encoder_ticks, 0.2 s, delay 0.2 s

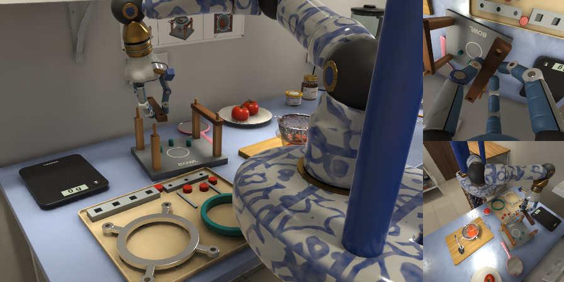R joints 32 74 86 97 -83 94 -4, 547 73 197, 6 -22 -97, 39 90 -18, 23, tips 0 -27 155, 14 8 147, -13 9 147. Torso joints 574. Base. Camera -231 557 526, 69 -60 -42, -65 -76 1
2415,2890,3027,3146,1099,3123,2001,23,0,-27,155,14,8,147,-13,9,147,574,0,0,2048

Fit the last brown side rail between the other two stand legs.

2370,2913,2995,3040,1055,3110,1857,8,0,-15,153,14,1,145,-13,2,145,574,0,0,2048
